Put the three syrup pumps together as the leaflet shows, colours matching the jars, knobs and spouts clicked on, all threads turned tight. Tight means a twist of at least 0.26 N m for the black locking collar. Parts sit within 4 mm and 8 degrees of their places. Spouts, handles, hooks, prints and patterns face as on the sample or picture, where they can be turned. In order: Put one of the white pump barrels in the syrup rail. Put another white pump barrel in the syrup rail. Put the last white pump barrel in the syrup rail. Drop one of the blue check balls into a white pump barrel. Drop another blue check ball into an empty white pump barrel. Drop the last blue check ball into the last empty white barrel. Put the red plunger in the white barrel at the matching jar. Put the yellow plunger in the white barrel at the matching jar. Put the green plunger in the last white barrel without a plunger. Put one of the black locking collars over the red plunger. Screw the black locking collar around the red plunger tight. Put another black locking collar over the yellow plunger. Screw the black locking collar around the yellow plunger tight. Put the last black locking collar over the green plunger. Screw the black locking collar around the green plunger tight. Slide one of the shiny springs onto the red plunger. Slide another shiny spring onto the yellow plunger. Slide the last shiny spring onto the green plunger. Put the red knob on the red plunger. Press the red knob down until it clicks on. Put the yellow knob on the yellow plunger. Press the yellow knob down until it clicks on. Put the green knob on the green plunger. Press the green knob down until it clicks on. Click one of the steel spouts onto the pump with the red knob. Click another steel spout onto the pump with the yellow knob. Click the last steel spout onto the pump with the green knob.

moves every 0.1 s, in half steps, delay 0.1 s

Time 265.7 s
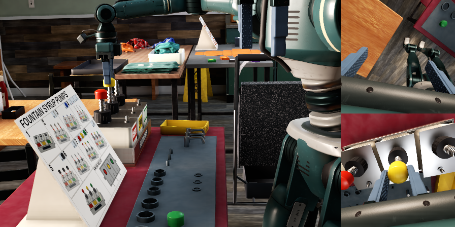C513 R448570670501600500509500600035e522507684 L534524464500600501475500597110e604478438

R500512500
R500504500500500500500
hold
hold
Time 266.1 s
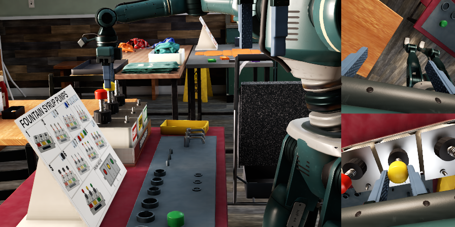C513 R448573670500600499509501600035e522508684 L534524464500600501475499597110e604478438

R500500500500500500525
hold
hold
hold
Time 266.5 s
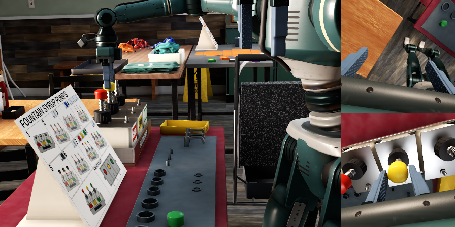C513 R448573670500600499509501600049e522508684 L534524464500600501475499597110e604478438

hold
hold
R500502500
R500514500
R500532500
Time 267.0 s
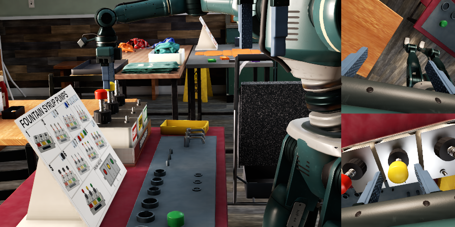C513 R448573670500600499509501600060e522508684 L534524464500600501475499597110e604478438

R500556500
R500570500
R500560500
R500540500
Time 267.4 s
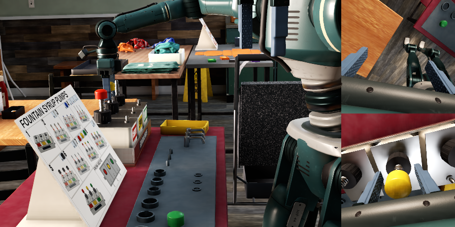C513 R449586670501600499509501600060e520511683 L534524464500600501475499597110e604478438

R500528500
R500524500
R500522500
R502532499
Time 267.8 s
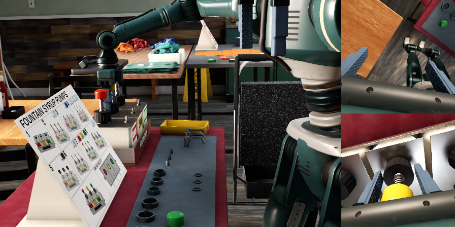C513 R448590670499600499509501600060e519512682 L535524464500600501475499597110e604478438

R503538501
R505544502
R505546502
hold
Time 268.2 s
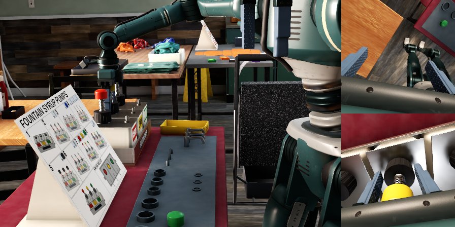C513 R448590670498600499509501600060e519512682 L535524463500600501475499597110e604478438

hold
R505532502
R505518502
R503504501
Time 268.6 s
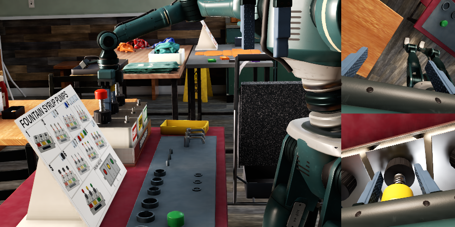C513 R448590670499600499509501600060e519512682 L535525464500600501475499597110e604479438

R500494500501498497486
R500492500
R500492500500500500500
R501494497498500501492
